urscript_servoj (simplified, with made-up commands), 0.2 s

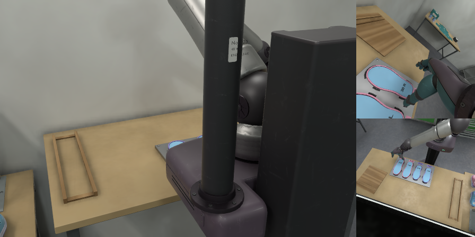R joints -16 49 -64 117 41 17 23, 377 -319 137, 0 0 -100, 1 -100 0, 96, tips 15 -12 123, 21 106 124, 4 107 126, -12 107 122, -28 104 102. Torso joints 750. Base. Camera -456 381 555, 85 -34 -40, -38 -93 -1
servoj([-0.2737, 0.8636, -1.1151, 2.0473, 0.7218, 0.3015, 0.3947])
rq_move(0)
set_thumb([0.015, -0.012, 0.123])
set_index([0.021, 0.106, 0.124])
set_middle([0.004, 0.107, 0.126])
set_ring([-0.012, 0.107, 0.122])
set_little([-0.028, 0.104, 0.102])
set_torso([0.750])
set_base([0.000, 0.000, 0.0000])

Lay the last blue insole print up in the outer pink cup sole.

servoj([-0.3026, 0.8241, -1.1727, 2.0665, 0.6890, 0.3300, 0.3838])
set_thumb([0.015, -0.013, 0.124])
set_little([-0.028, 0.104, 0.103])
